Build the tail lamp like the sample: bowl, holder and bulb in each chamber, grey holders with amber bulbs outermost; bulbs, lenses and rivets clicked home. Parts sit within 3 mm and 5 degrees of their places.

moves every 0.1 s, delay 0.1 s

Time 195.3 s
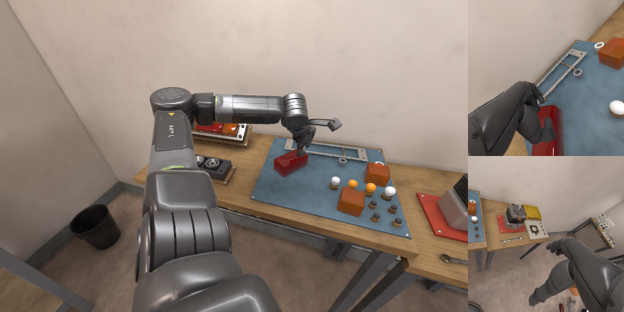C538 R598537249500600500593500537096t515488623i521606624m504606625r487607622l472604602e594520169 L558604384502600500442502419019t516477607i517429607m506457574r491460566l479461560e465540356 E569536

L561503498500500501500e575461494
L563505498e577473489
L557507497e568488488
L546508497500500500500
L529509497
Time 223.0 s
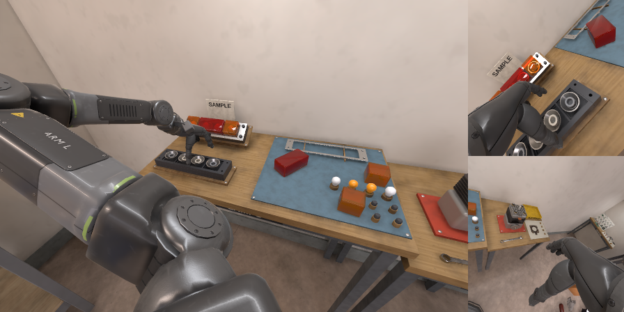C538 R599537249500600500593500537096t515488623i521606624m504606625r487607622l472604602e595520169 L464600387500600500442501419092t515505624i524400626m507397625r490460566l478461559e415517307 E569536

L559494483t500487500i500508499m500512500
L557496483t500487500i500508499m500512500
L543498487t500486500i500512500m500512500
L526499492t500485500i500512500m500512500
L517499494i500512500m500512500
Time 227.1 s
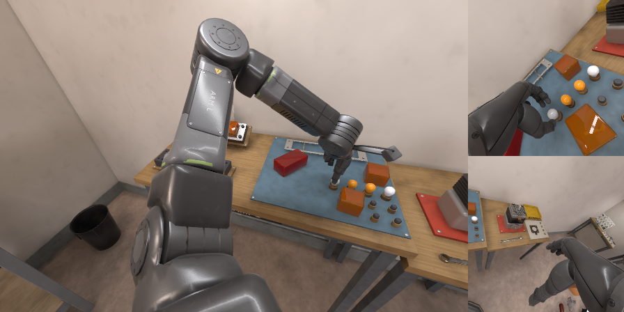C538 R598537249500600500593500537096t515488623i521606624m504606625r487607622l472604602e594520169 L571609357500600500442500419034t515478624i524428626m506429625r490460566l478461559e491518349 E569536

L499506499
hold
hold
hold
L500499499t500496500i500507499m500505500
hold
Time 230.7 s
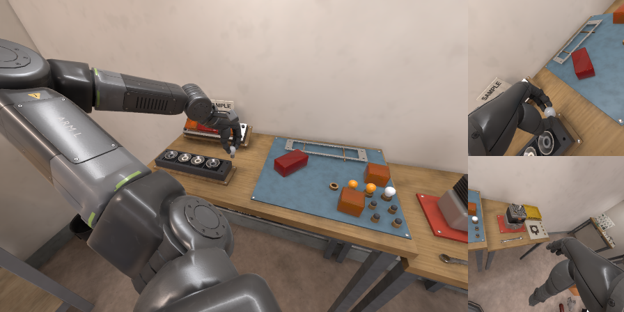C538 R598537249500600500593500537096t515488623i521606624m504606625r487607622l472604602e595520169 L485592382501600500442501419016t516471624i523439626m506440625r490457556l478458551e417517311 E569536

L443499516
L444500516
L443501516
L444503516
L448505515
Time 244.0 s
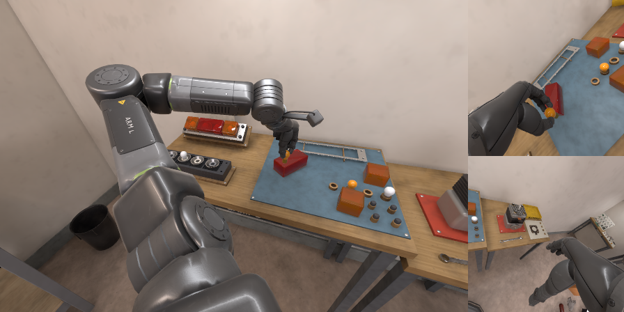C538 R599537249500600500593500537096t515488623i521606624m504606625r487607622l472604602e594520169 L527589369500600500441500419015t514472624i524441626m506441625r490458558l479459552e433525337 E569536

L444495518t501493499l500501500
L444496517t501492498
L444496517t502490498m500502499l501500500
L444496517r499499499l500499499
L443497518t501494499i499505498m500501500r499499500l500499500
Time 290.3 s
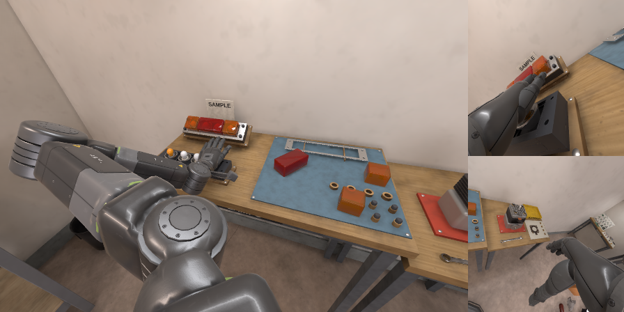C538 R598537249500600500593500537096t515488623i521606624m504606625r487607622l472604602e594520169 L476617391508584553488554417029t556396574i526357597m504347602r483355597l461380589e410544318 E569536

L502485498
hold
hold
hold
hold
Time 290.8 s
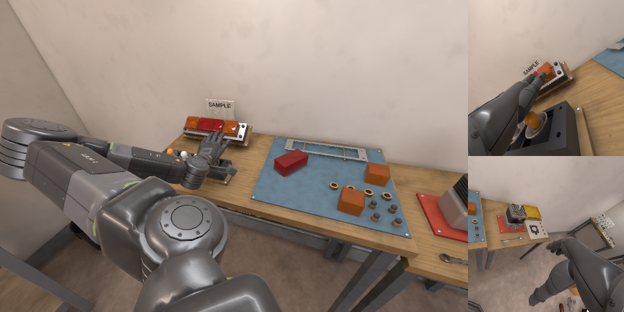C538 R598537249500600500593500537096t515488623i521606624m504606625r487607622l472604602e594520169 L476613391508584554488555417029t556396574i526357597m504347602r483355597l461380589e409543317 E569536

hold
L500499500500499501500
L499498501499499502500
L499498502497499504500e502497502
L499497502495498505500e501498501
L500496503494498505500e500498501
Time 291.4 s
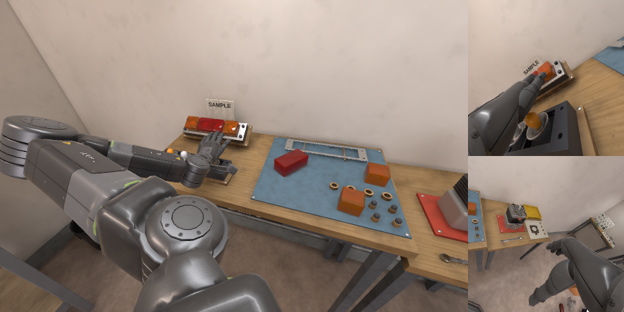C538 R598537249500600500593500537096t515488623i521606624m504606625r487607622l472604602e594520169 L475613392504585552488552415029t556396574i526357597m504347602r483355597l461380589e410542317 E569536

L500495502493499506500e501497501
L501494500491500507500e503496502
L504493498489501507500e503495502
L507492496488502506500e502495502
L511491493487504506500e502496502
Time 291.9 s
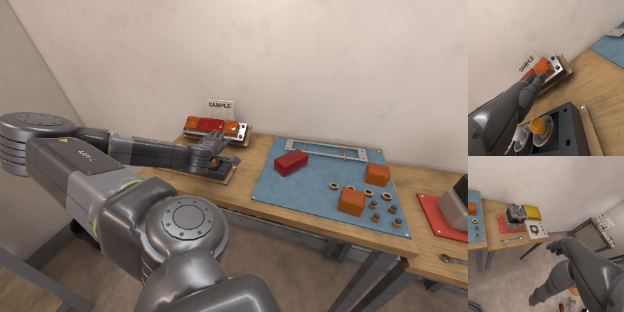C538 R598537249500600500593500537096t515488623i521606624m504606625r487607622l472604602e595520169 L475610392494593536483535408029t556396574i526357597m504347602r483355597l461380589e411540318 E569536

L514489490487506505500e502496502
L517487487487509503500e503495501
L520485485487511502500e502495501
L521483483487512501500e502495501
L523482482488513500500e502495501
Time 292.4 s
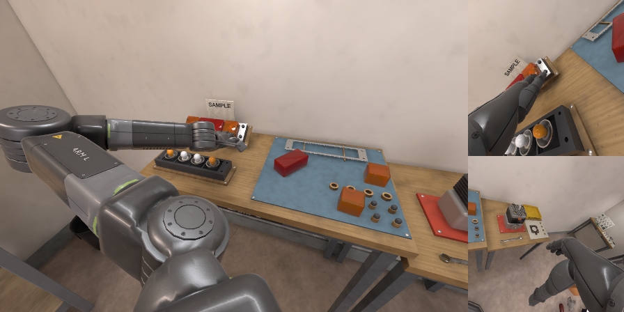C538 R598537249500600500593500537096t515488623i521606624m504606625r487607622l472604602e594520169 L482605386492598518469514406029t556396574i526357597m504347602r483355597l461380589e412537319 E569536

L523482482490513498500e502495500
L523482482492513497500e501496500
L520482483493512497500e501497500
L518484485494511498500
L515486487495510498500
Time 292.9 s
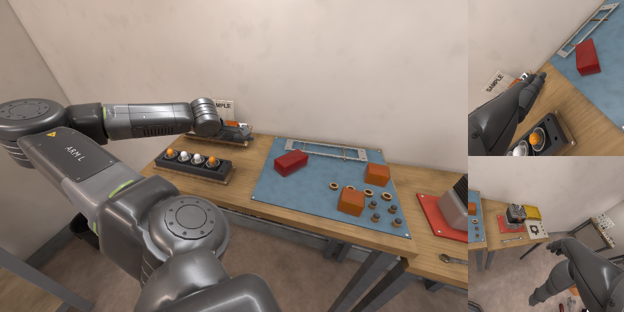C538 R598537249500600500593500537096t515488623i521606624m504606625r487607622l472604602e594520169 L493597377498600504449502414029t556396574i526357597m504347602r483355597l461380589e413535319 E569536

L511489490497507498500
L507493494498504498500
L504497497
L502498499500501500500
L501499499
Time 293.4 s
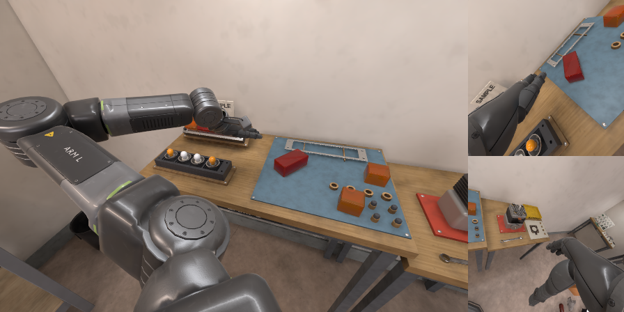C538 R598537249500600500593500537096t515488623i521606624m504606625r487607622l472604602e594520169 L497593374500600500442500419029t556396574i526357597m504347602r483355597l461380589e413535319 E569536

hold
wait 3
Lt507505502i500503504m500501501
Lt521527517i499512513m501510509r500517514l499501500
Lt518557535i499521519m501526518r503562522l504531516
Lt489582546i498528521m502535520r506596494l513569505
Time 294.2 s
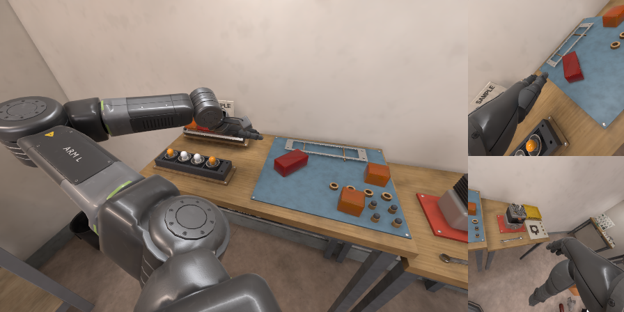C538 R598537249500600500593500537096t515488623i521606624m504606625r487607622l472604602e594520169 L497593373500600500441500419042t575420590i526368608m505358612r483378614l461386595e413535319 E569536

Lt443591534m501533514r507583459l517576474
Lt443563516i499517509m501523506r503542448l510549457
Lt461535500r501509469l507514468
Lt486513497l504500486
Lt495505499m500501500r500500497
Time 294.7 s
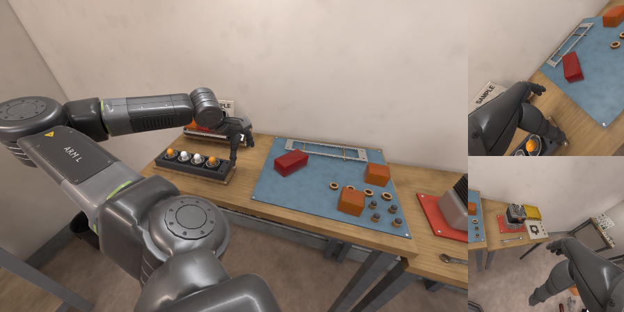C538 R598537249500600500593500537096t515488623i521606624m504606625r487607622l472604602e594520169 L497593373500600500441500419096t519509624i524393624m507393625r490460568l478462564e413535319 E569536

L508496496l501499497
L517493492t499494501i500502501m500502500
L531493486500499500500t499488501i500507501m500507500
L543496481t500485501i500512501m500512500
L550500477500499500500t500489501i500512500m500512500
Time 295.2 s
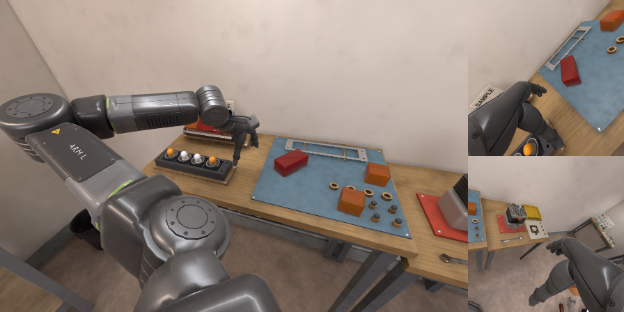C538 R598537249500600500593500537096t515488623i521606624m504606625r487607622l472604602e595520169 L505591370500600500442500418091t515505624i524399625m507398625r490460566l479461560e418535326 E569536

L551502476500498500500i500505500m500506500
L551503476500498500500i500505500m500505500
L550504476500498500500t500502498i500501500m500501500
L550504476500498500500t500503500i500505500m500505500r500500499l500500499
L549505477500497500500t500502499i500501500m500501500r500500501l501500500
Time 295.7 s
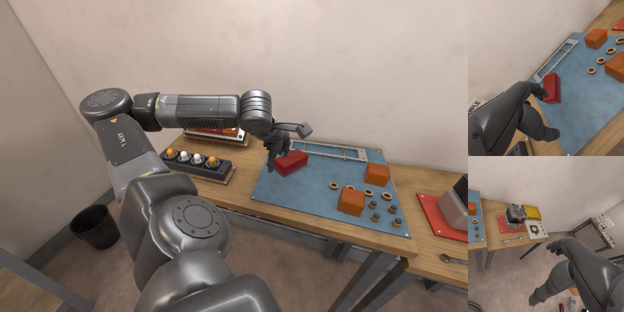C538 R598537249500600500593500537096t515488623i521606624m504606625r487607622l472604602e594520169 L530593359500600500445500417073t515497625i524409625m506408625r490460566l479461560e440546348 E569536

L550506477t500499500r500500501
L550507476500498500500t500494500i500502500m500501500r500500499l500500499
L550507476500498500500t500498500i499500500m500501500r500500499l499500500e572542514
L549508476500498500500t500497500i500502500m500502500l500500499
L548509476501498500500t500501500i500499500m499500500r500500501l500500501
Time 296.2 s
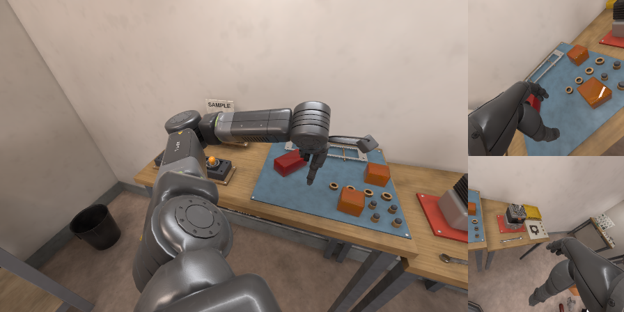C538 R598537249500600500593500537096t515488623i521606624m504606625r487607622l472604602e594520169 L557597347500600499449499414068t515495625i523412625m506411625r490460565l478461559e474567358 E569536

L547511476501498500500m500499500
L541512479501498500500m500499500
L532513483
L518513490l501500500
L507511495500500499500
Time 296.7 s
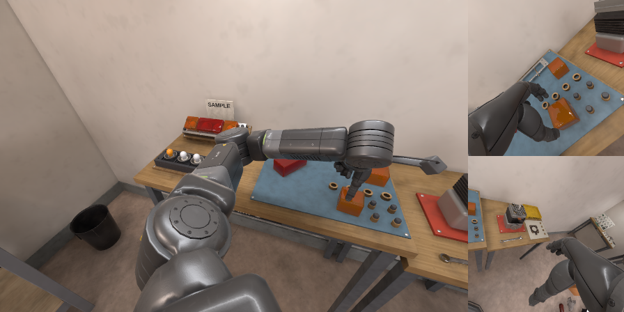C538 R598537249500600500593500537096t515488623i521606624m504606625r487607622l472604602e594520169 L574603338499600500451500413069t515495625i524411625m506410625r490460566l478461560e497577355 E569536

L500507498
hold
hold
hold
hold
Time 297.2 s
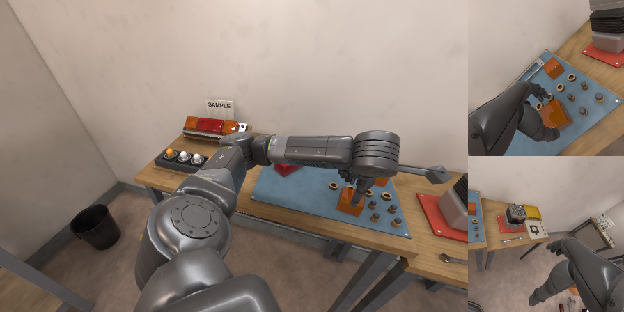C538 R598537249500600500593500537096t515488623i521606624m504606625r487607622l472604602e594520169 L575606338500600500451500413070t515496625i524411625m506410625r490460566l479461560e497578355 E569536

hold
L498498499
hold
L498498498
hold
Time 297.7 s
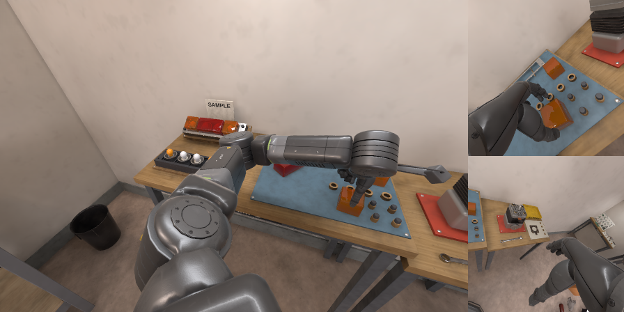C538 R598537249500600500593500537096t515488623i521606624m504606625r487607622l472604602e594520169 L575605338500600500451500413070t515496625i524411625m506410625r490460566l479461560e496578355 E569536

hold
hold
L500505499
L500512499
L500514499
L500510499
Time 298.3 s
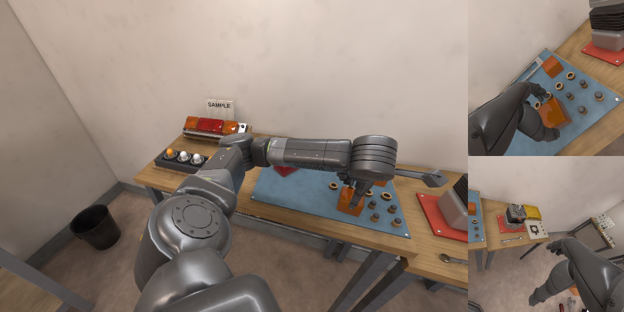C538 R598537249500600500593500537096t515488623i521606624m504606625r487607622l472604602e594520169 L575609338500600500451500413070t515496625i524411625m506410625r490460566l479461560e496579355 E569536

L500505499
L499502499
hold
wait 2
L500499499t500497500i500505500m500505500
hold
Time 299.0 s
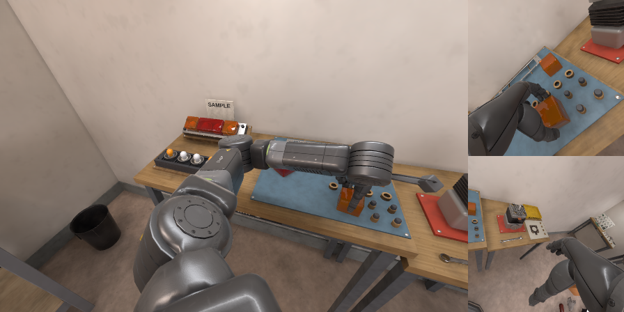C538 R598537249500600500593500537096t515488623i521606624m504606625r487607622l472604602e594520169 L575611338500600500451500413069t515496625i524411625m506410625r490460566l479461560e495580354 E569536

Li500505500m500505500
Lt500497500i500505500m500505500
Li500505500m500505500
Lt500497500i500505500m500505500
Lt500497500i500505500m500505500
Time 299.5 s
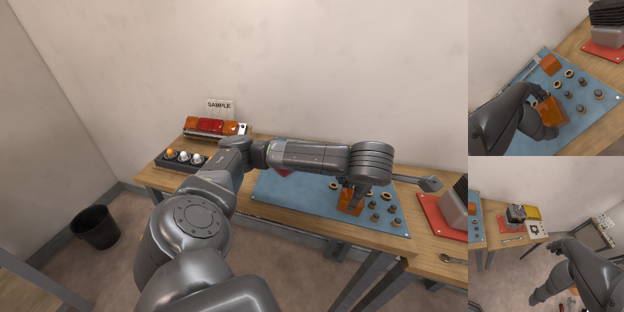C538 R598537249500600500593500537096t515488623i521606624m504606625r487607622l472604602e594520169 L575611338500600500451500413057t515492625i524420625m506419625r490460566l479461560e495580354 E569536

Lt500501500i500500499m500505500
Lt500494500i500503500m500503500
Lt501478498i499509499m500508498r500500497l500500498
Lt502463492i499517497m500514495
Lt503461490i498519496m500517494r500500497l501500497
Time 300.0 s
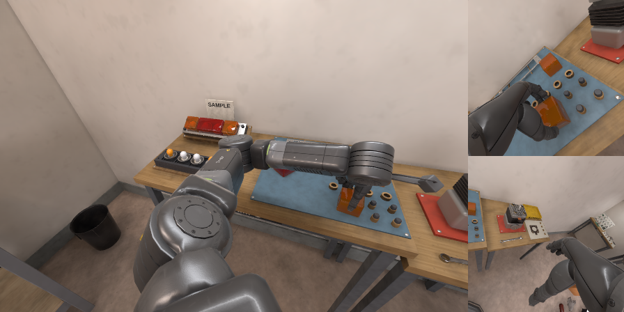C538 R598537249500600500593500537096t515488623i521606624m504606625r487607622l472604602e594520169 L575611338500600500451500413053t515490625i524422625m506422625r490460565l479461559e495580354 E569536

L498493499t503460490i498522496m499520494r500500497
L496483500m499521494r500500497l501499497
L484475505i498522495r500500497e488485506
L466473513t503460489m500520494r500500497l500500498e467479510
L452477519500499500500r500499497l500500498e447474511
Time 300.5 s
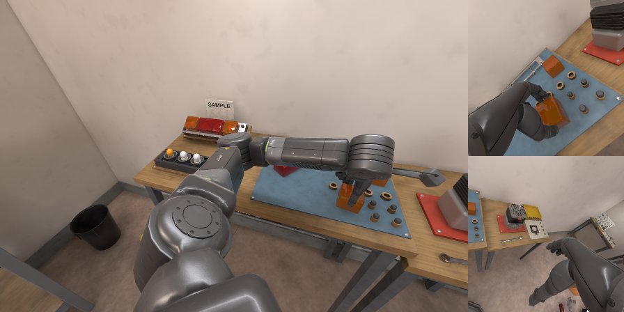C538 R598537249500600500593500537096t515488623i521606624m504606625r487607622l472604602e593520169 L568604341500600500451500413051t515489625i524423625m506423625r490460560l479460555e489575357 E569536

L446482522
L445485522500498500500m499519494r500499498l500499498
L445486522500498500500
L445487522500498501500
L445488522500498501500r499499499l500499499
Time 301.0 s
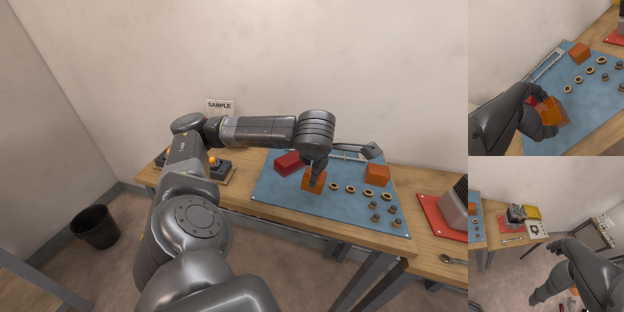C538 R598537249500600500593500537096t515488623i521606624m504606625r487607622l472604602e594520169 L545597351500600500453500412051t515489624i524423625m506423625r490459557l479459552e455557356 E569536

L444489522e429449464
L444490523500498500500
L443490524r500499499
L444490523500498500500
L444491523500498500500
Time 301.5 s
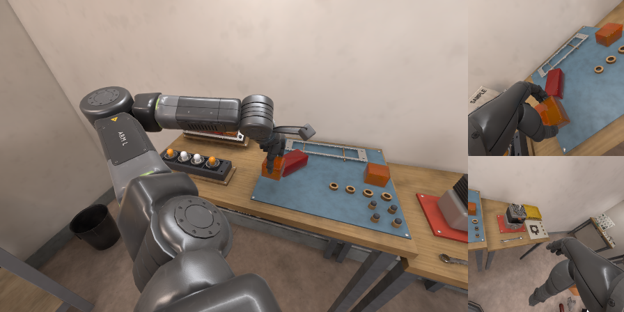C538 R599537249500600500593500537096t515488623i521606624m504606625r487607622l472604602e594520169 L517593362500600500455500411051t515489624i524423625m506423625r490458556l478458551e425535334 E569536

L444492524500498500500
L444492524500498500500e468494452
L444492524500498500500
L444493523500498500500
L445494523501498501500
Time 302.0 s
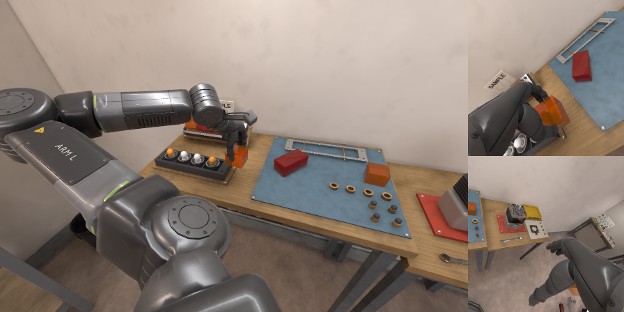C538 R598537249500600500593500537096t515488623i521606624m504606625r487607622l472604602e594520169 L489589374501600500458500409051t515489624i524423625m506423625r490458556l478458551e410531311 E569536

L445494523501498501500
L446495523
L445495523500498501500e490514484
L445496523e491520490
L446497523500498501500e492523494
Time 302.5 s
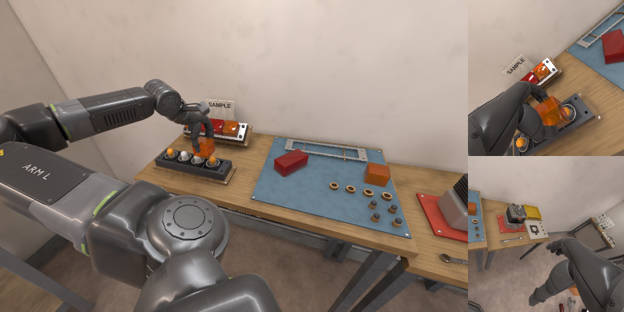C538 R598537249500600500593500537096t515488623i521606624m504606625r487607622l472604602e595520169 L461587386500600500461500408051t515489624i524423625m506423625r490458556l478458551e404537300 E569536

L446499524
L446501523500498500500
L446504523
L455511519
L473520512501499501500
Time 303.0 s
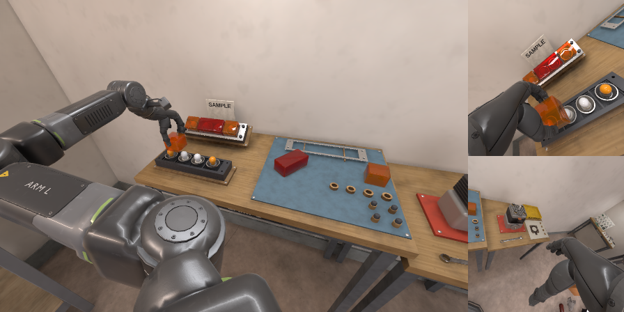C538 R599537249500600500593500537096t515488623i521606624m504606625r487607622l472604602e595520169 L433589397501600500464500407051t515489624i524423625m506423625r490458556l478458551e403546301 E569536

L489523505
L498518501
L501510499500500501500
hold
hold
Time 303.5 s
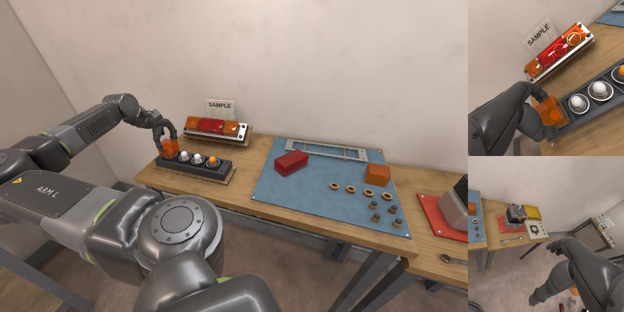C538 R599537249500600500593500537096t515488623i521606624m504606625r487607622l472604602e595520169 L428598399500600500464500407051t515489624i524423625m506423625r490458556l478458551e402550302 E569536

hold
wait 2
L503498500
hold
L503499500
hold
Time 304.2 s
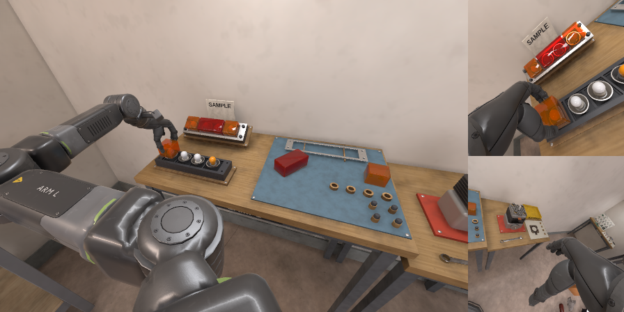C538 R599537249500600500593500537096t515488623i521606624m504606625r487607622l472604602e595520169 L429598400500600500464500407051t515489624i524423625m506423625r490458556l478458551e402550302 E569536

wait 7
L503499502497500502500
L505500504494500505500
L506502504494500506500
L505502503495500506500
L503502501497500504500
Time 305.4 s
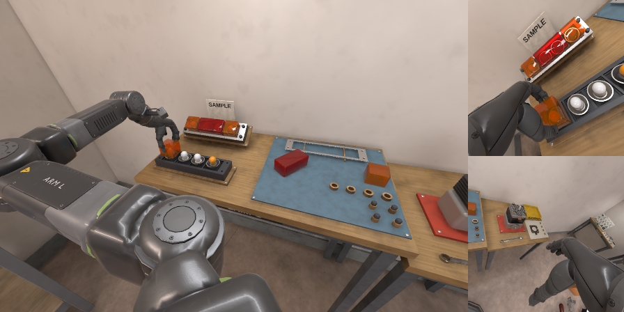C538 R599537249500600500593500537096t515488623i521606624m504606625r487607622l472604602e595520169 L430599401494600493465492407051t515489624i524423625m506423625r490458556l478458551e405546307 E569536

L502501499
L499501498
L498500498t504460489
L499501499
L501502499
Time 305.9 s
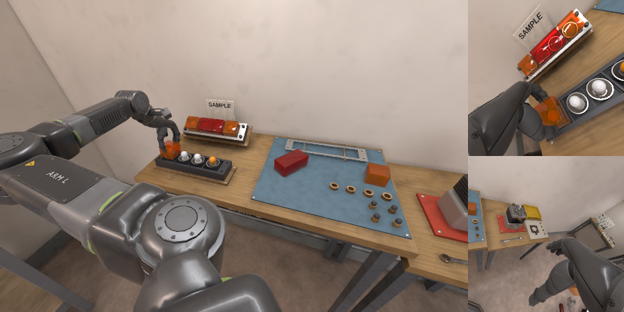C538 R599537249500600500593500537096t515488623i521606624m504606625r487607622l472604602e595520169 L429600401492599491465489407051t515489624i524423625m506423625r490458556l478458551e405546308 E569536

L502502499
L502502499501500500500
L502501499
L503500498501500499500
L501500499499500495500
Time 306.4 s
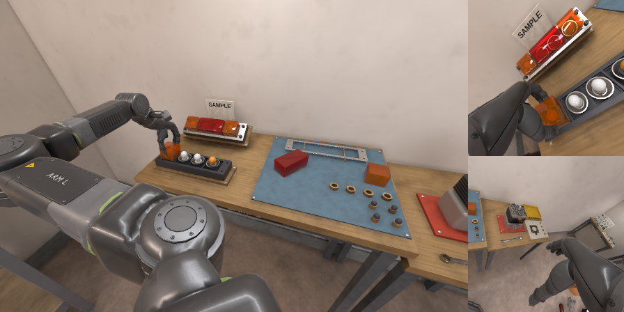C538 R599537249500600500593500537096t515488623i521606624m504606625r487607622l472604602e595520169 L429601400492599492465490407051t516489624i524423625m506423625r490458556l478458551e405546307 E569536

L499500501497500491500
L499500503497500493500
L501499503499500497500
L501499501503500499500
L501500498507499499500
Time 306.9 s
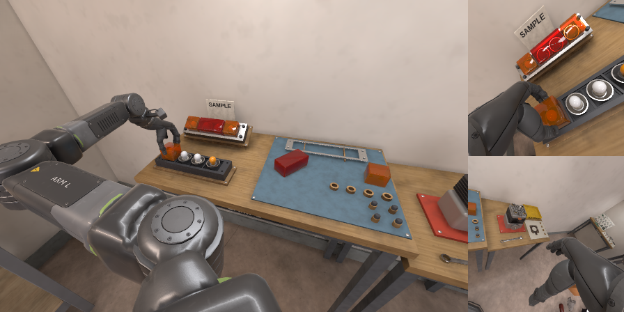C538 R599537249500600500593500537096t515488623i521606624m504606625r487607622l472604602e595520169 L429602401501599490464490407051t516490624i523423625m506423625r490458556l478458551e405550308 E569536

L500502496508499499500
L500503496507500499500
L500507497
L500510498502500500500
L501514498
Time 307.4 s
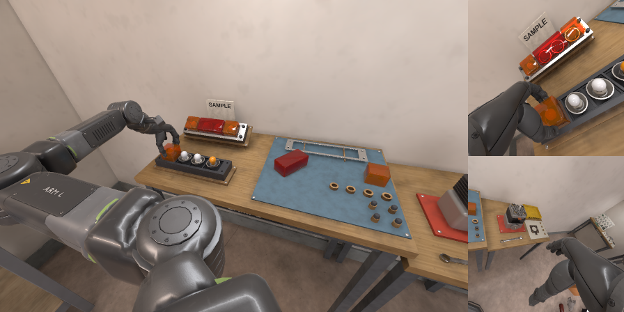C538 R599537249500600500593500537096t515488623i521606624m504606625r487607622l472604602e595520170 L429603401503600500464501407051t516490624i524423625m506423625r490458556l478458551e402553303 E569536

L500517498
L500518499
hold
hold
L500511499t502469495i499515498m500514497
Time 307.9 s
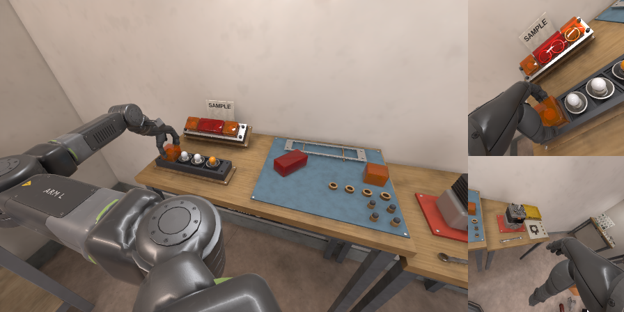C538 R599537249500600500593500537096t515488623i521606624m504606625r487607622l472604602e594520171 L428604402502600501465502406051t515490624i523424625m506424624r490458556l478458551e402554304 E569536

L500506499t500489499i500505499m500505499
L500505499t500501500i500499500m500499500
L500503499t500501500
L500493498t500501500i500498500m500498500
L503478498t500501500i500498500
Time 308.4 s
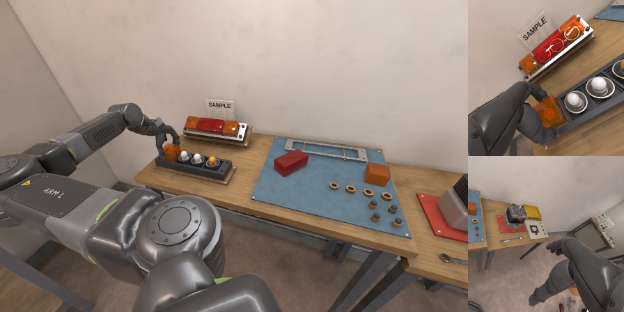C538 R598537249500600500593500537096t515488623i521606624m504606625r487607622l472604602e595520169 L428604400502600499464500407056t515493624i524421625m506421625r490458556l478458551e402553302 E569536

L515467495t500504500i500495500m500495500r500500501l500500501
L530465492t500506500i500490500m500490500r500500503
L545475490500501500500t500504500r500501503l501502505
L555486489t500500501r500502507l500501503
L559495488500501500500m500498501
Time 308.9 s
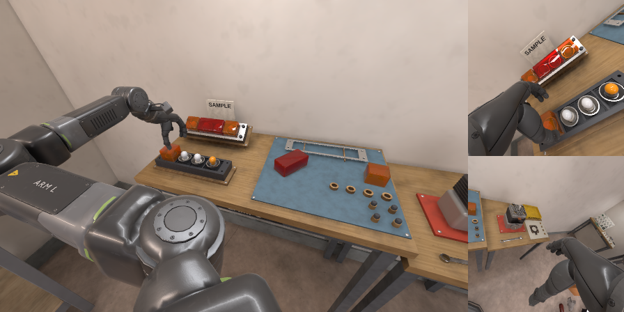C538 R599537249500600500593500537096t515488623i521606624m504606625r487607622l472604602e595520169 L444591397502600500464501407071t515498624i524411625m506411625r490459560l478460555e403544303 E569536

L560498488500501500500r500500504l501502503
L561499487500501500500t500499500r500500502l501502503
L562499487500501500500r500500502
L561499487500501500500l500500502
L560500487500501500500e517496530
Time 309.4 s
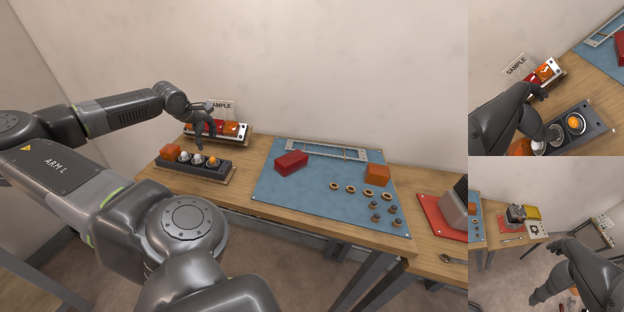C538 R599537249500600500593500537096t515488623i521606624m504606625r487607622l472604602e595520169 L473591391501600500462500407070t515496624i524411625m506411626r490460565l479462558e409536312 E569536

L561501487500501500500
L561501487500501500500
L561501487
L561502487500501500500
L561502487
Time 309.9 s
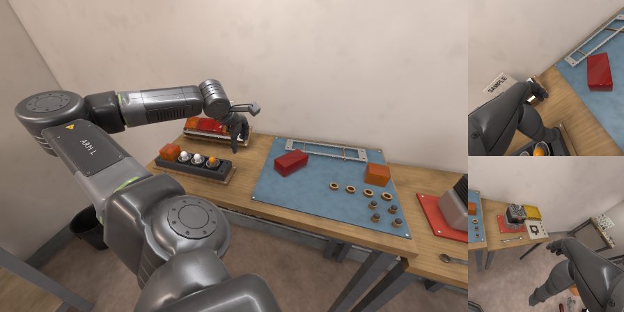C538 R598537249500600500593500537096t515488623i521606624m504606625r487607622l472604602e594520169 L503592385501600500461500408070t515496624i524411625m506411626r490460566l479461559e421536330 E569536

L561502487500501500500e539520542
L560503487500501500500e543526541
L560503487
L559503487500501500500
L559503487
